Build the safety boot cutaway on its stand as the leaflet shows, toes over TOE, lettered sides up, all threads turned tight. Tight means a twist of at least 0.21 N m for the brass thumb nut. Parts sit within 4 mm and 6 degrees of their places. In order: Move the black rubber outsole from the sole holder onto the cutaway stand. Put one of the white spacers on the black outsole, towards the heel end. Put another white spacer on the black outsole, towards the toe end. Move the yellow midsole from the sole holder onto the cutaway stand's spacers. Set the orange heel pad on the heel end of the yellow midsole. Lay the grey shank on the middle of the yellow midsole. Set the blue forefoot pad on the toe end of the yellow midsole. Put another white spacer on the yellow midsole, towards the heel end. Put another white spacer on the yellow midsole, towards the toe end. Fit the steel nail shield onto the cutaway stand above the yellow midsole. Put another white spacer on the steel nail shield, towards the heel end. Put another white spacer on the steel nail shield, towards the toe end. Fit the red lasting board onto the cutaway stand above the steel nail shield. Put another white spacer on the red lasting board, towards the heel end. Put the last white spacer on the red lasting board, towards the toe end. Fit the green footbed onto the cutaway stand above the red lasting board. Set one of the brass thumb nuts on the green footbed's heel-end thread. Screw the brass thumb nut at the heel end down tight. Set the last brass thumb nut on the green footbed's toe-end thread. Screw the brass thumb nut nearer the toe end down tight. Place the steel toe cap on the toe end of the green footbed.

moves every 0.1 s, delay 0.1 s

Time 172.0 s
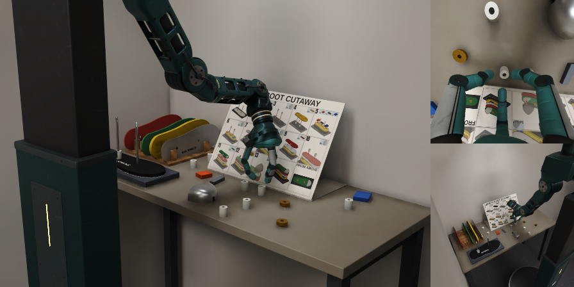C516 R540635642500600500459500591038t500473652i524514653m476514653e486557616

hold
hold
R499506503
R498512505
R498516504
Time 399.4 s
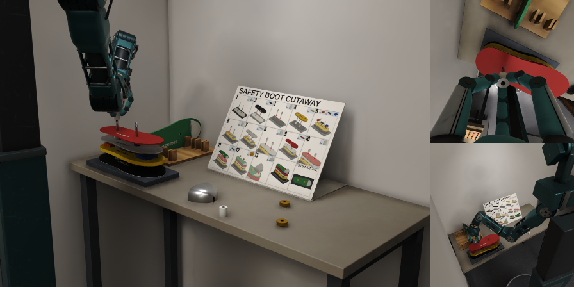C516 R423603708500600500563500422016t500486652i515509652m486508652e430575636

R500520500i493495496m506499498
R500518500t500504498m506499498
R500514500i494496497m506499498
R500508500i494496497m505499498
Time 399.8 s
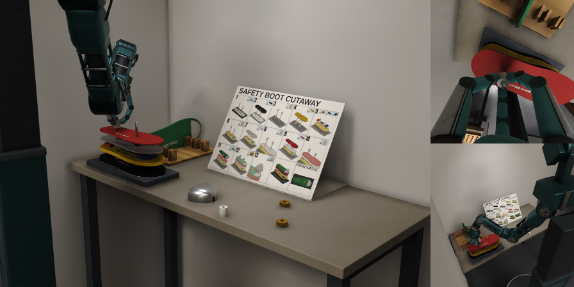C516 R423610708500600500563499422017t500485652i515509652m485509652e430576633

Rt500504498i494496497m505499498
Ri494496497m505499498
Ri494496497m505499498
Ri494496497m505499498
Rt500502499i497498499m502500499
Rt500499500i499500500m501500500
Ri501500500m499500500
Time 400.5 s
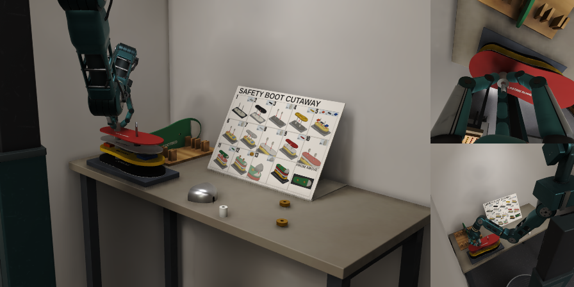C516 R423612708500600500563500422018t500485652i516509652m484509652e430577632

Rt500498500i501501500m499501500
Rt500498500i502501500m498501500
Rt500497500i503501500m497502500
Rt500491500i507504500m493504500
Rt500491500i506503500
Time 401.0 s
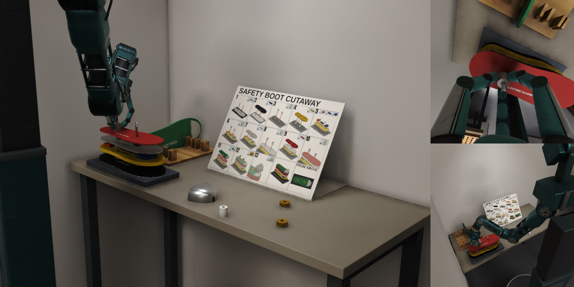C516 R423612708500600500563500422023t500482652i518510652m482510653e430577632

hold
hold
hold
hold
R500494500
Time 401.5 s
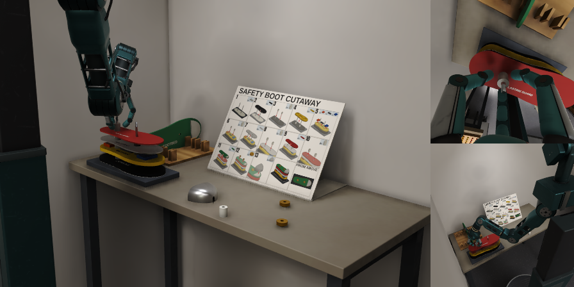C516 R423612708500600500563500422038t500473652i524514652m476514653e430577632

R500484500
R504473499501502501500
R510467495502504503500
R519468489502508505500
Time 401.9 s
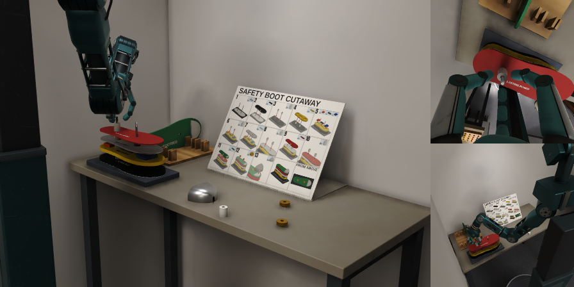C516 R424605708499600501561501421038t500473652i524514652m476514653e430576634

R529474481502512506500
R537485474501514507500
R541495468500516506500
R543503463499517505500
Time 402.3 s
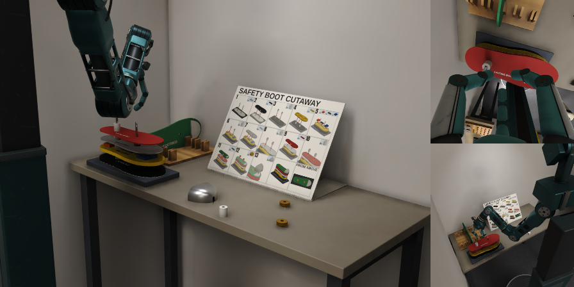C516 R436596700491599505547508412038t500473652i524514652m476514653e436578631

R545510459499519505500
R545515456498519504500
R544518455497519504500
R542520454496519503500
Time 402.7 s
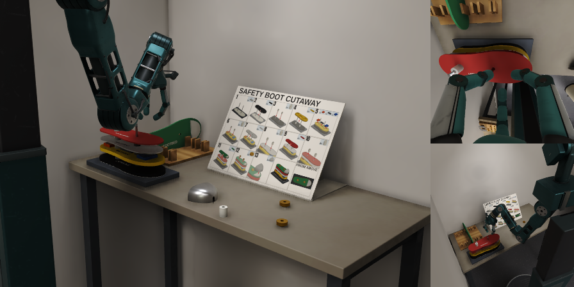C516 R452599685486599506524510404038t500473652i524514652m476514653e441583617

R541522453496520502500
R539523453496521501500
R537523452496521501500
R536523451496521500500
